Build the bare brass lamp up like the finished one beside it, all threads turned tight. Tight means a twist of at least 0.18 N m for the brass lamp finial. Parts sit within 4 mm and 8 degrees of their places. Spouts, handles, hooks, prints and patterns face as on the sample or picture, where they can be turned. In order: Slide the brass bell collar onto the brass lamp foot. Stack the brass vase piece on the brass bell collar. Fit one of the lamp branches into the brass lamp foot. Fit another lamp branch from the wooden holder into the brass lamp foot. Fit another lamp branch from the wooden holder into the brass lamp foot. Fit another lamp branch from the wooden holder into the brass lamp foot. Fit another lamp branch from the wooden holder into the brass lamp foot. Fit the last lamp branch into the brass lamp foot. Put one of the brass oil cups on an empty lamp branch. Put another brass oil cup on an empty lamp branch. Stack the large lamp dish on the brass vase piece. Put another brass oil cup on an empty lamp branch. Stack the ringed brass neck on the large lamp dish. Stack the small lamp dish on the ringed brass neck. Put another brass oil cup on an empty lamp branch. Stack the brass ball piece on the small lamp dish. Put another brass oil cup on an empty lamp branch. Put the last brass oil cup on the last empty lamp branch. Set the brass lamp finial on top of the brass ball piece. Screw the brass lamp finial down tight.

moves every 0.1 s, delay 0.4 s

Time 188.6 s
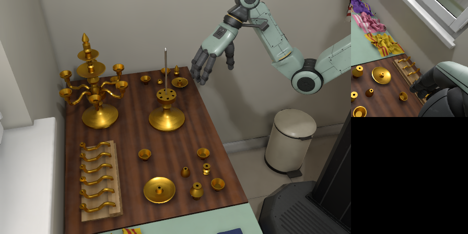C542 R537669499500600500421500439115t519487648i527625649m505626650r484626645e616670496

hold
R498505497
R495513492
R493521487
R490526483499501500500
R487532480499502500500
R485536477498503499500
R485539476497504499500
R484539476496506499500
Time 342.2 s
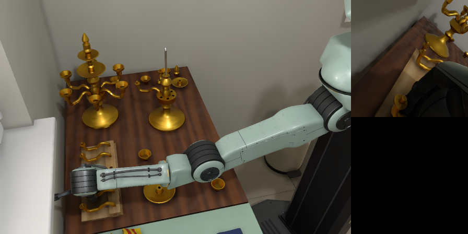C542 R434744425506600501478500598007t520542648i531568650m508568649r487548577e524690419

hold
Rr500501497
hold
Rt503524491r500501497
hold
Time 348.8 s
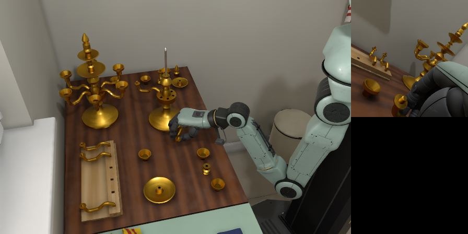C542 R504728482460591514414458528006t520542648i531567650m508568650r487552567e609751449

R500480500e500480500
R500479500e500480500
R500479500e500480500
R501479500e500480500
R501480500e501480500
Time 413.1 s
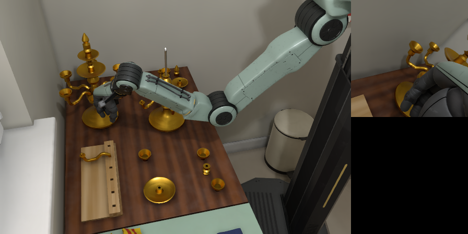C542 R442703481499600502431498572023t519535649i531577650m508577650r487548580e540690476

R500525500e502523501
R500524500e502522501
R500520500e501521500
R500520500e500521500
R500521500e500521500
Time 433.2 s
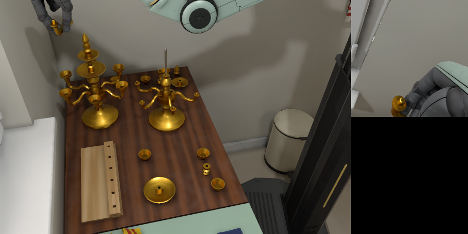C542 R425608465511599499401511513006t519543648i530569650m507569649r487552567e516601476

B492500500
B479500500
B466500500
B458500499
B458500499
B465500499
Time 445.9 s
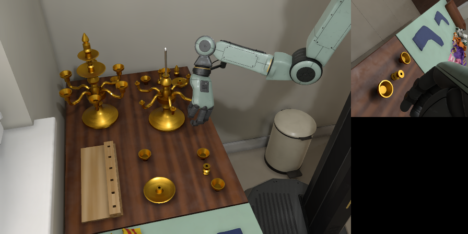C542 R522716487472596504522511403023t519535649i531577650m508577650r487548580e610658494

R507508487498500497500
R502502496
hold
hold
hold
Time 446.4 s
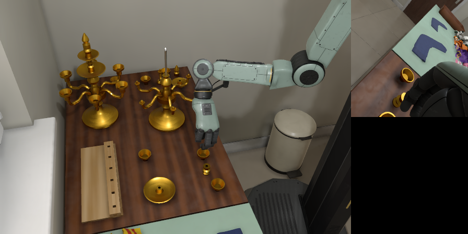C542 R530726472487599501522504403023t519535649i531577650m508577650r487548580e610658492

hold
Rt500498501i500503501
Rt500489502i499514503m499491493
Rt500473503i497531503m499478473
Rt500462500i494538499m500477454
Rt501468498i492531496m502487452
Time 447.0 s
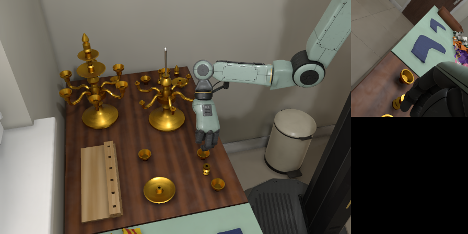C542 R529726472487599500522503402023t519535649i531578650m508577650r487548580e610658492

Rt501477496i493518495m501496473
Rt500489497i495507497m500499490
Rm500501495
Rm500501496
R503502494500501501500t500504501i499498500
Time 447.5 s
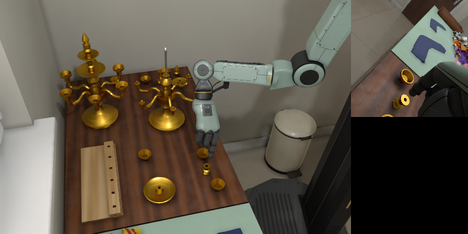C542 R529726472487599500522503402075t520492649i522622650m508552595r487548580e610658492

R506505483499502503500t500508501i499495500
R510506472498504504500t500511501i500493500
R513506464498507505500t500511500i500495499
R514506459498508505500t500511500i500497498
R514506456497509504500t500511500i500496499
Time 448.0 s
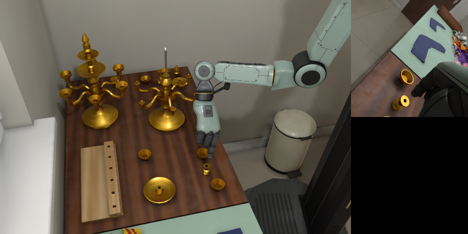C542 R531727469485599500520503402073t520491649i520615651m508552590r487548580e613659491

R513507457497509502500t500511500i500493500
R510509462498507501500t500504500i500490500
R506510470498505500500t500503500i500496500
R504512480498504500500t500503500i500497500
R502510489i500497500
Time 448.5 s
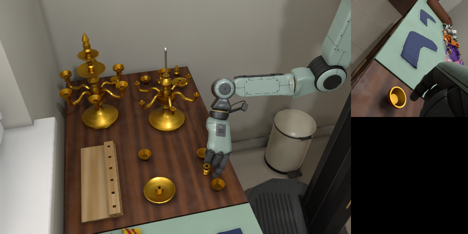C542 R538731447478598499505500400051t520509649i520606650m508552590r487548580e628661489

R502506495499501500500t500502500
Rt500509499i501489499m500500497r500500497
Rt499500500i500499500m500500499r499500500
R500500500t500499500m500500501r500500501
hold
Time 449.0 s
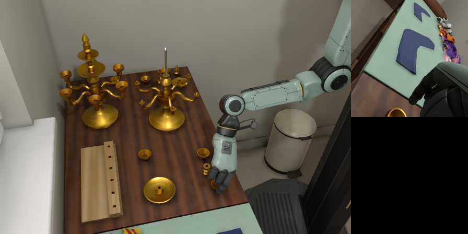C542 R540736437478598499498499400042t520514649i520598650m508552590r487548580e629661488

Rm500500501
R500503500
R499507500500500499500
R499510500
R499511500
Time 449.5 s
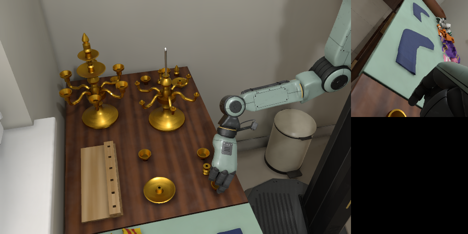C542 R540736437478598499498499400041t520515649i520597650m508552590r487548580e629661489

R500510500
R500506500
R500503500
hold
hold
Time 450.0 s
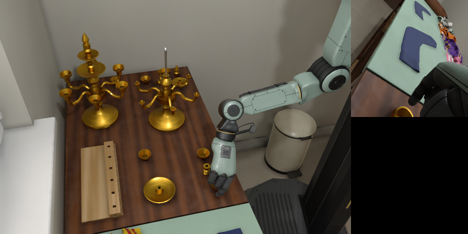C542 R540741437480598499498499400041t520515649i520597650m508552590r487548580e627661488

hold
Rt500504500i500497500
Rt500505500i500495500
Rt500505500
Rt500504500i500495500
Rt500504500i500495500
Ri500494500
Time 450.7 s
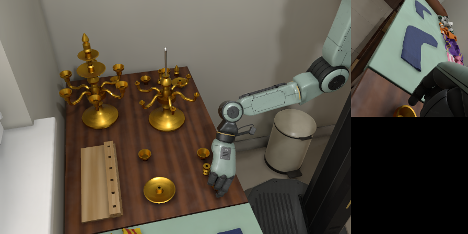C542 R540742437479598499498499400038t520516649i520596650m508552590r487548580e627661488

Rt500504500i500494500
Rt500499500i500494500
Rt500500499i500498500
Rt500504499i500495499m500500499r500500499
Rt501510499i501493498m500499496r500500496
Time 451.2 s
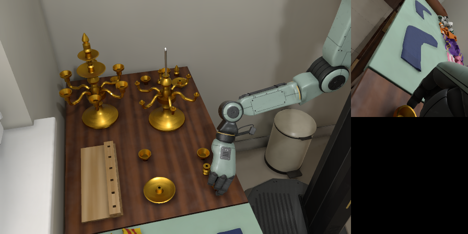C542 R540742437479598499498499400029t520522649i520588650m508552590r487548580e627661488

hold
R500498500i501493499m500500496r500500496
R500496500t500508499m500500496r500500497
R499490501500501500500m500500496r500500497
R498482503500502501500m500500496r500500497
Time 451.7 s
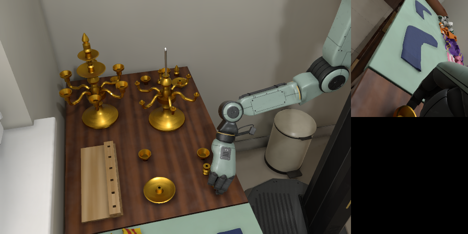C542 R540742437479598499498499400027t520523648i520585650m508552587r487549577e627661488

R495475507500505501500i501492498m500500496r500501497
R489470514500508502500
R482467521500512502500m500500497r500501497
R477467528500515503500
R475469532500517503500m500501498r500501497
